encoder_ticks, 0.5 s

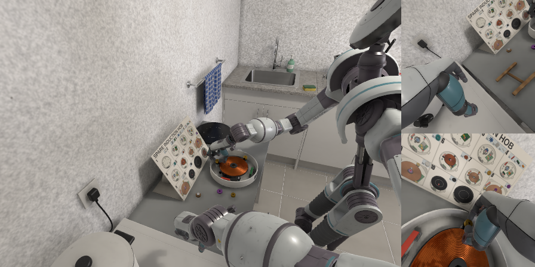R joints 33 28 -46 112 5 -83 56, 604 -67 829, 1 2 -100, 100 -10 1, 8, tips 24 38 133, 26 76 135, 9 56 79. L joints 28 93 -44 115 71 -27 14, 521 500 955, 1 0 -100, -95 31 -1, 50, tips 21 -10 153, 21 -106 155, 8 -54 93. Torso joints 550. Base. Camera 301 879 1702, 33 -76 -56, -93 -37 -4
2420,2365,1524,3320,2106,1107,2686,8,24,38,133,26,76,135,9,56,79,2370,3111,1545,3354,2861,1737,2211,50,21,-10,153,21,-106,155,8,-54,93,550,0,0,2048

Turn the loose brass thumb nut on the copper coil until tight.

2403,2181,1577,3226,1853,787,3016,0,25,42,132,26,73,134,9,56,80,2370,3109,1546,3354,2857,1734,2214,49,21,-10,153,21,-106,155,8,-54,92,550,0,0,2048
